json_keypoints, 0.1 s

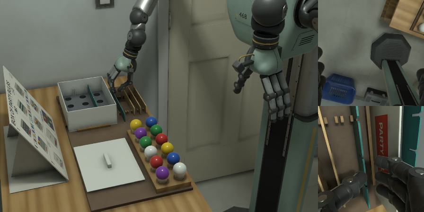R 358 -528 97, 37 -10 -92, 89 -23 39, 10, tips 0 -15 145, 23 14 147, 0 13 146, -23 13 146. L 396 295 447, 0 0 -100, 0 -100 0, 126, tips 0 76 145, 23 -74 147, 0 -74 147, -23 -74 147. Base. Camera 1145 987 1014, -47 -72 -51, -84 55 0
{"right": {"points": [313.2, -515.7, 208.1, 344.5, -524.6, 91.6, 371.2, -531.6, 103.2], "thumb": [0.0, -14.7, 145.1], "index": [23.0, 13.6, 146.9], "middle": [0.0, 12.9, 146.1], "ring": [-23.0, 13.4, 146.2]}, "left": {"points": [396.6, 294.2, 566.6, 396.1, 221.7, 446.3, 396.0, 367.8, 447.0], "thumb": [0.0, 75.7, 144.9], "index": [23.0, -74.0, 146.6], "middle": [0.0, -74.0, 146.6], "ring": [-23.0, -74.0, 146.5]}, "base": [0.0, 0.0, 0.000]}

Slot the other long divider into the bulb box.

{"right": {"points": [313.4, -515.3, 194.8, 344.9, -524.2, 78.4, 371.2, -531.1, 89.8], "thumb": [0.0, -14.7, 145.2], "index": [23.0, 13.7, 146.9], "middle": [0.0, 12.7, 146.1], "ring": [-23.0, 12.7, 146.1]}, "left": {"points": [396.0, 294.3, 566.8, 395.7, 221.8, 446.5, 395.5, 367.9, 447.1]}}
